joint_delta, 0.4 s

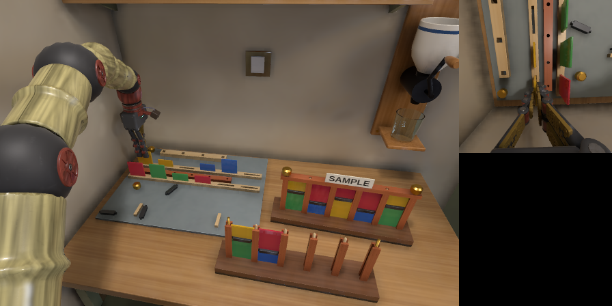R joints -49 52 16 48 0 63 -72, 555 599 896, 0 0 -100, -86 -51 0, 4. Torso joints 217. Base. Camera 119 -228 1490, 61 55 -57, 66 -75 -2

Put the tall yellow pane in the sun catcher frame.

R504458490517500534496496 B500500500
